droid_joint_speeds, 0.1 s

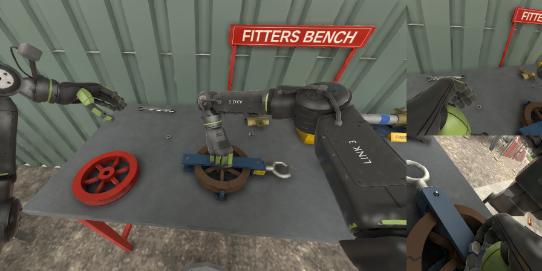R joints 101 16 -114 71 -50 104 37, 444 -119 55, -2 0 -100, -97 -23 1, 12, tips 18 28 106, 18 66 107, 6 44 73, -10 40 65, -22 40 59. L joints 58 39 -13 92 81 -91 34, 535 211 242, -13 -66 -74, -98 19 0, 58, tips 15 -10 124, 21 -83 125, 4 -83 125, -12 -84 122, -27 -86 109. Torso joints 380. Base. Head -7 42. Camera 107 -9 496, 74 -9 -67, -12 -99 0

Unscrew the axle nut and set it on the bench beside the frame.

[-0.01, 0.52, 0.04, 0.20, 0.52, -0.80, 1.49, 0.88, 0.000, 0.000, 0.000, 0.000, 0.000, 0.000, 0.000, 0.000, 0.000, 0.000, 0.000, 0.000, -0.003, -0.010, 0.005, 0.00, 0.00, 0.00, 0.00, 0.00, 0.00, 0.00, 0.40, 0.000, 0.000, 0.000, 0.000, 0.000, 0.000, 0.000, 0.000, 0.000, 0.000, 0.000, 0.000, 0.000, 0.000, 0.000, 0.000, 0.000, 0.000, 0.00, 0.00, 0.00]
